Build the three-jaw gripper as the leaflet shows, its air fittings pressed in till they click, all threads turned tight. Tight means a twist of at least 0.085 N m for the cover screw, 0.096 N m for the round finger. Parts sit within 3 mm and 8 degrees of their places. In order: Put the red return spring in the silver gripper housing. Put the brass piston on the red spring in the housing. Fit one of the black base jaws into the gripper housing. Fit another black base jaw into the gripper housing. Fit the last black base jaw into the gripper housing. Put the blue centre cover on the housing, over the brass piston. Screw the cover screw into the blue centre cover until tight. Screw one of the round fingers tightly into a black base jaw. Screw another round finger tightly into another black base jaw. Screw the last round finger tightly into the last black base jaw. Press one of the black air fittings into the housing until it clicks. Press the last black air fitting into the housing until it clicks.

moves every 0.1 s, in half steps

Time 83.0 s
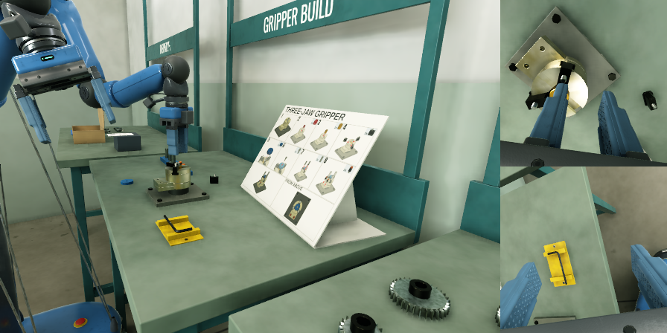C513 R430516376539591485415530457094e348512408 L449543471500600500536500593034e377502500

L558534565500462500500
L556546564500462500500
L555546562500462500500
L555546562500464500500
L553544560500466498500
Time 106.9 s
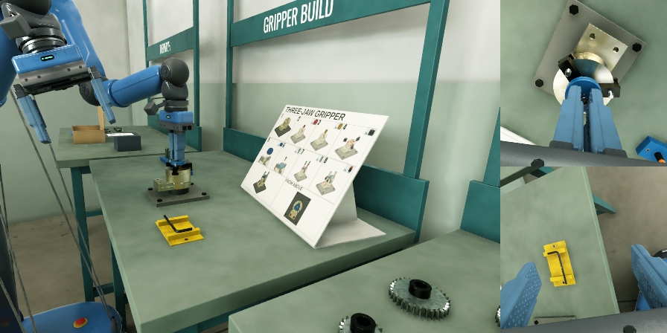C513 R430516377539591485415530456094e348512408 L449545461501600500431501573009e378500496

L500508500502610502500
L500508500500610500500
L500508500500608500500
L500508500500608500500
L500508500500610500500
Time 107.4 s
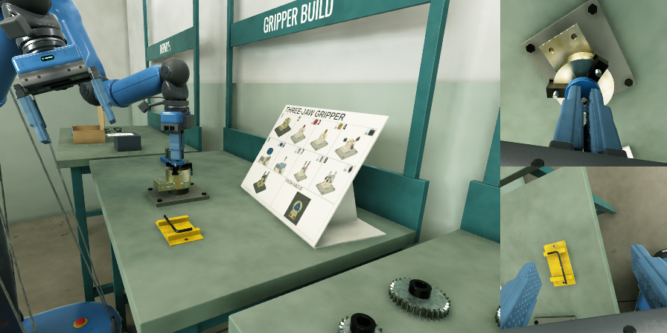C513 R430516377539591485415530456094e348512408 L449545461500600500527500596009e379500496

L500508500500610500500
L500508500500608500500
L500508500500608500500
L500508500502610500500
L500508500502610500500
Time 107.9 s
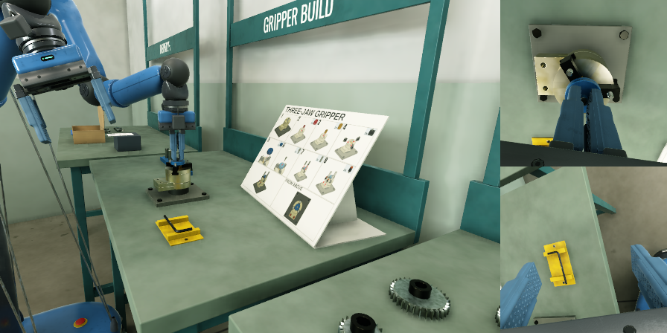C513 R430516377539591485415530457094e348512408 L449545461500600500596499527009e379500496

L500508500500608500500
L500508500500608502500
L500508500500610502500
L500508500500610500500
L500508500500610500500
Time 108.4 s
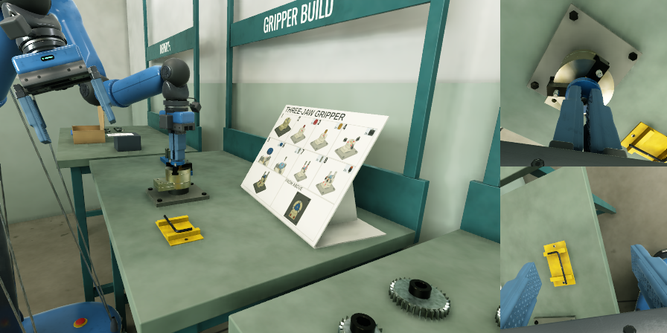C513 R430516377539591485415530457094e348512408 L449545461500600500573500432009e379500496

L500508500500610500500
L500508500500608500500
L500508500500608500500
L500508500500602500510
L500508500500566500509
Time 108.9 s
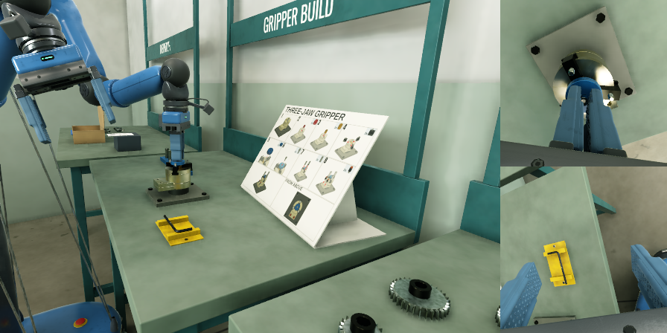C513 R430516377539591485415530457094e348512408 L449546461500600500487500401009e379500496

L500508500500528500500
hold
L500506500
hold
hold
hold
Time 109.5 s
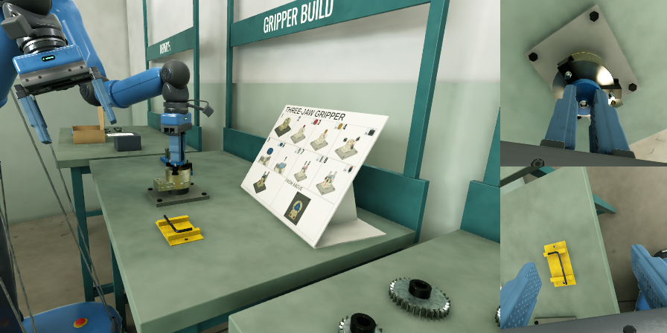C513 R430516376539591485415530457094e348512408 L449547461500600500480500402018e378501496

hold
L500498500500454500500
L500500500500410500500
L500500500500394500500
L500500500500392500500
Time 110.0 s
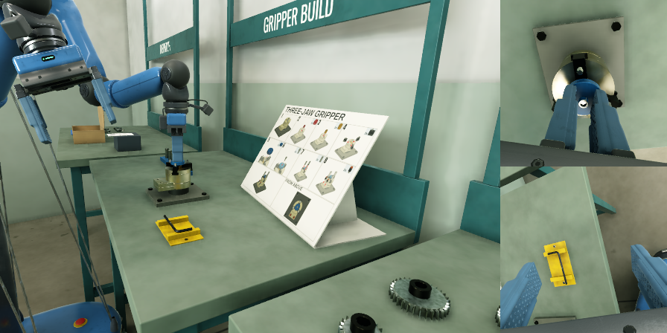C513 R430516376539591485415530457094e348512408 L449547461500600500533500406018e378500496

L500498500500392500500
L500498502500392500500
L500498502500392500500
L498500500500392500500
L498500500500392500500
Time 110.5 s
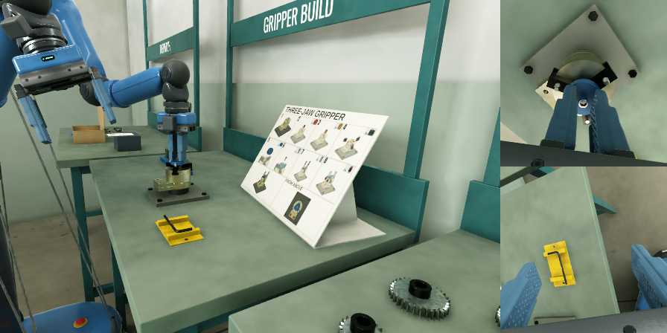C513 R430516377539591485415530457094e348512408 L449546461500600500598500480018e378500496

L500500500500394500500
L500498500500394500500
L500498500500392500500
L500500500500392500500
L500500500500392500500
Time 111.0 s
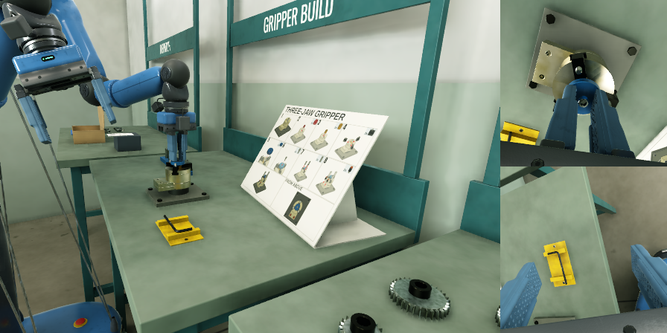C513 R430516376539591485415530457094e348512408 L449546461500600500568500573018e378500496

L498498500500392500500
L498498500500392500500
L500500500500392500500
L500500500500392500500
L500498500500392500500
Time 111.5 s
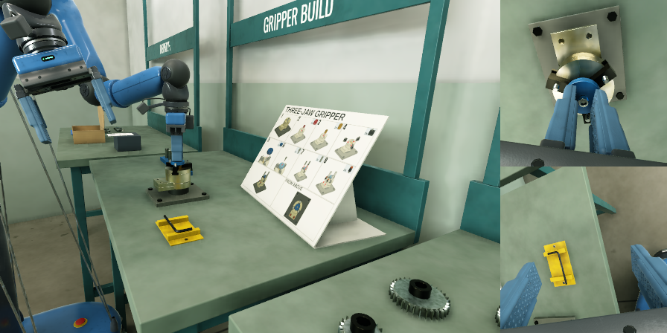C513 R430516376539591485415530457094e348512408 L449546461500600500473500596018e379500496

L500498500500392500500
L500500500500394498500
L500500500500392498500
L498500500500392500500
L500498500498392500500
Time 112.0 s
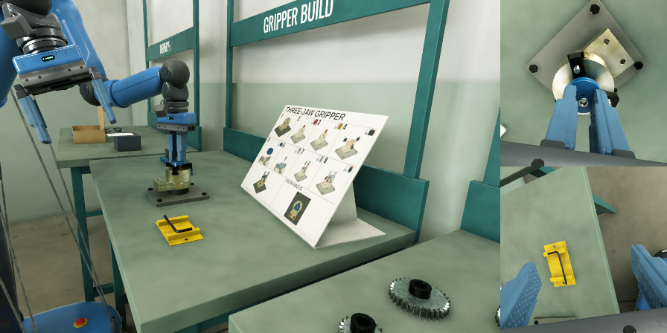C513 R430516377539591485415530457094e348512408 L449546461500600500404500527018e379500496

L500498500500392500500
L500500500500394500500
L500500500500392500500
L500500500500398500482
L500498500500436500500
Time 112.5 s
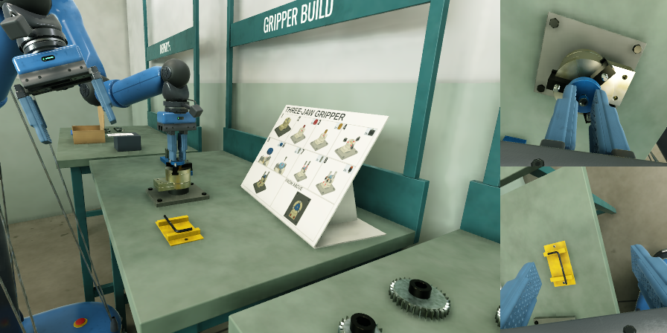C513 R430516376539591485415530457094e348512408 L449546461500600500426500433018e379500496

L500498500500476500500
hold
hold
L500500500500500500500
hold
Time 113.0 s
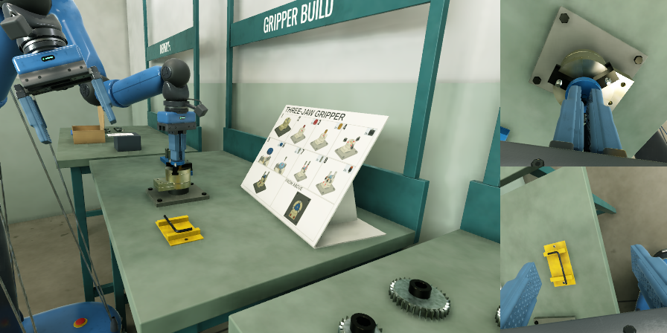C513 R430516377539591485415530457094e348512408 L449546461500600500434500425009e379500496

hold
hold
L500500500500546500500
L500500500500590500500
L500500500500606500500
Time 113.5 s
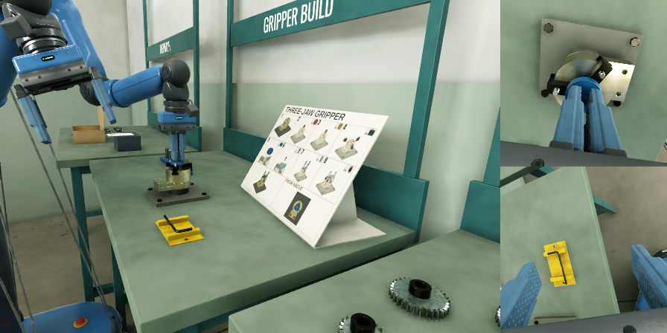C513 R430516376539591485415530457094e348512408 L449546461500600500408500460009e379500496

L500500500500608500500
L498500500500608500500
L498500500500608500500
L498500500500608500500
L498500500500608500500
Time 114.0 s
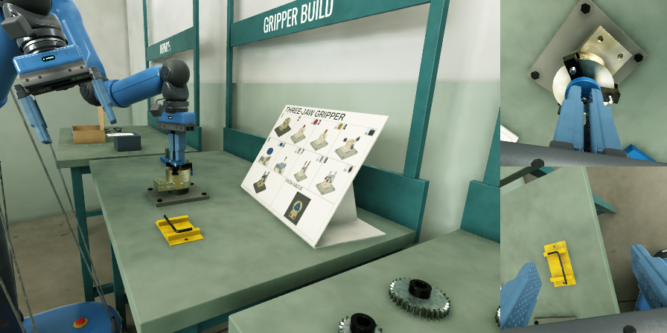C513 R430516377539591485415530457094e348512408 L449546461500600500419500558009e379500496

L498500500500606500500
L500500500500608500500
L500500500500608500500
L500500500500608500500
L500500500500608500500
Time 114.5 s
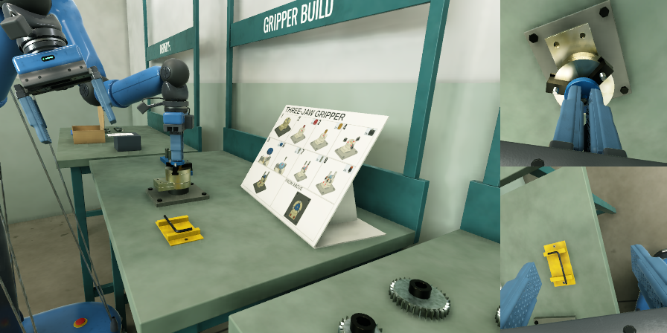C513 R430516377539591485415530457094e348512408 L449546461500600500507500600009e378500496

L500500500500606502500
L500500500500606502500
L500500500500608500500
L500500500500608500500
L500500500500608500500
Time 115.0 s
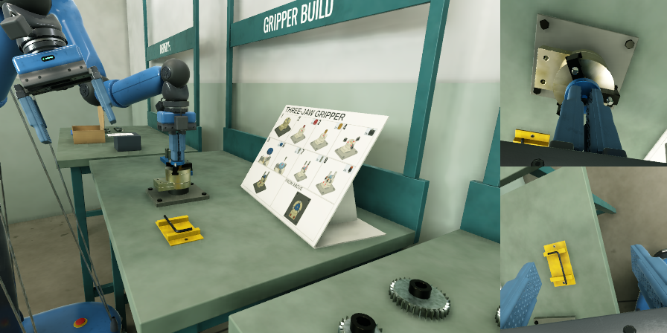C513 R430516377539591485415530457094e348512408 L449546461500600500589500546009e379500496

L500500500500608500500
L500500500500608500500
L500500500500606500500
L500500500500608500500
L500500500500608500500
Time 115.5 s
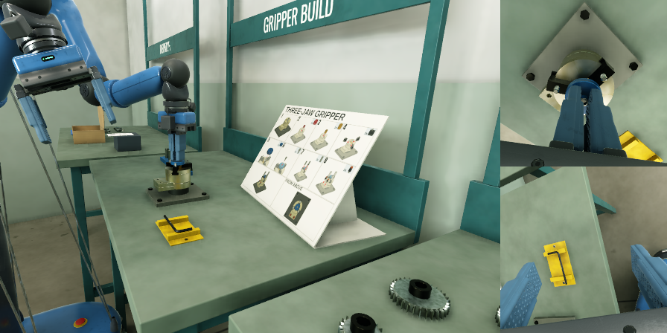C513 R430516377539591485415530457094e348512408 L449546461500600500585500448009e378500496

L500500500500608500500
L500502500500608500500
L500502500500606500500
L500502500500608500500
L500502500500602500510
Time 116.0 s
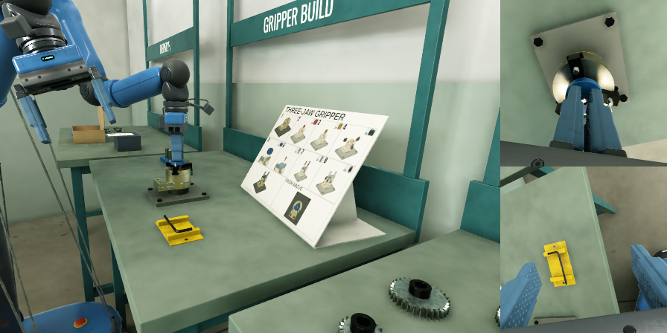C513 R430516376539591485415530457094e348512408 L449546461500600500500500400009e378500496

L500502500500564500509
L500500500500524500500
L500500500500506500500
hold
hold
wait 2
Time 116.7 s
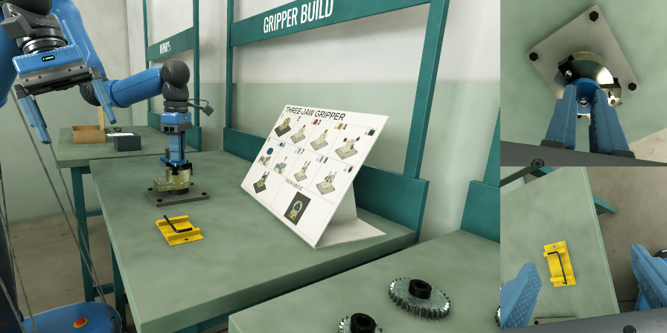C513 R430516376539591485415530457094e348512408 L449546461500600500480500402018e378500496

L500500500500454500500
L500500500500408500500
L500500500500394500500
L500498502500394500500
L498498502500392500500
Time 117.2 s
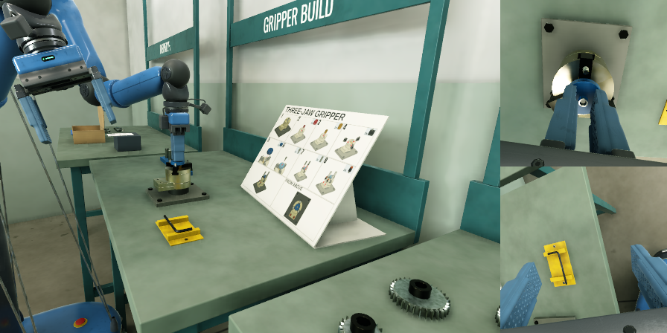C513 R430516376539591485415530457094e348512408 L449546461500600500552500414018e378500496

L498498500500392500500
L500500500500392500500
L500500500500392500500
L500498500500392500500
L500498500500394500500
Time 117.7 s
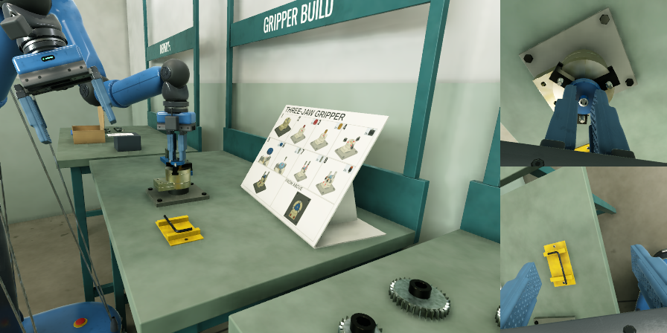C513 R430516376539591485415530457094e348512408 L449546461500600500600500500018e378500496

L500498500500394500500
L498500500500392500500
L498500500500392500500
L500500500500392500500
L500498500500392500500
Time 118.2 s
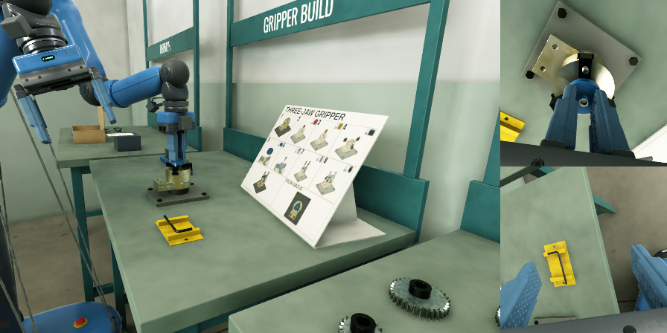C513 R430516377539591485415530457094e348512408 L449546461500600500552500585018e378500496

L500498500500392500500
L500498500500394500500
L500500500500392500500
L498500500500392500500
L498500500500392500500
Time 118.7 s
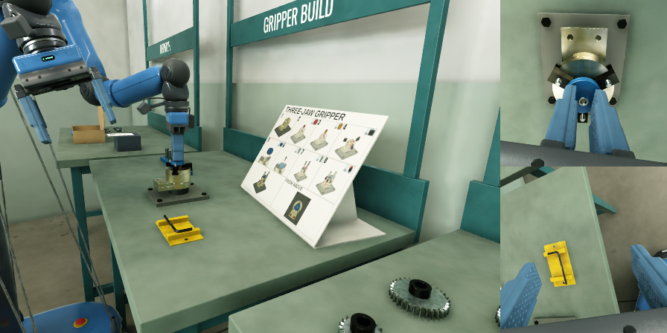C513 R430516376539591485415530457094e348512408 L449546461500600500454500589018e379500496

L500498500500392500500
L500498500500392498500
L500500500500394498500
L500500500500392500500
L500498500498392500500
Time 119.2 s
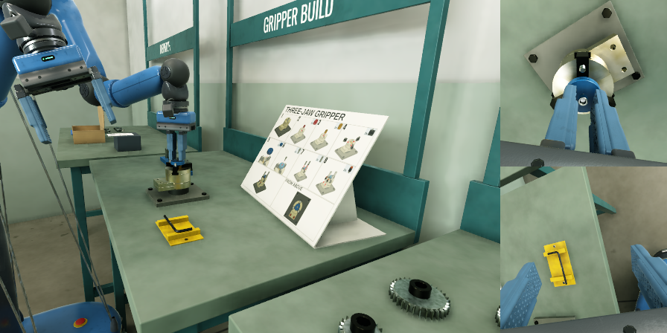C513 R430516376539591485415530457094e348512408 L449546461500600500400500506018e379500496

L500498500500394500500
L500500500500392500500
L500498500500400500482
L500500500500436500500
L500500500500474500500
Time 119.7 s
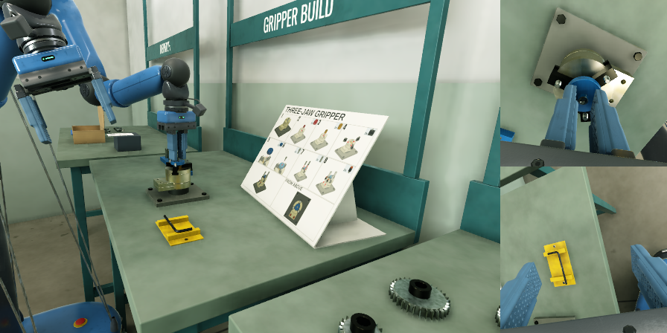C513 R430516376539591485415530457094e348512408 L449545461500600500432500427018e379500496

hold
hold
hold
hold
hold
L500500500500546500500
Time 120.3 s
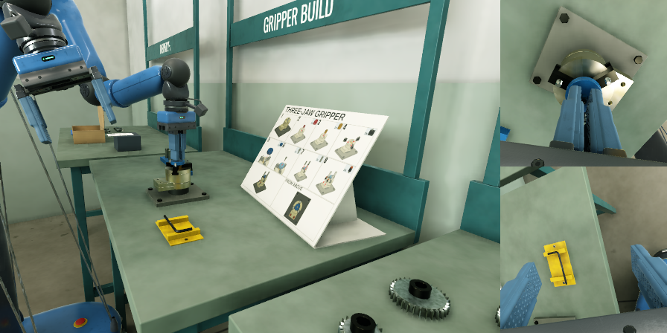C513 R430516377539591485415530457094e348512408 L449546461500600500430500428009e379500496

L500500500500590500500
L498500500500606500500
L498500500500608500500
L498500500500608500500
L498500500500608500500
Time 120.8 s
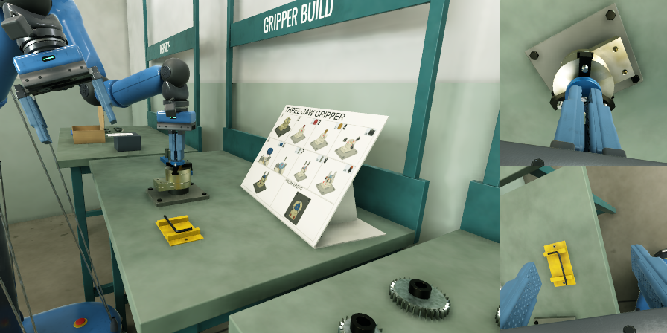C513 R430516377539591485415530457094e348512408 L449546461500600500402500521008e378500496

L498500500500606500500
L498500500500606500500
L498500500500608500500
L498500500500608500500
L498500500500608502500
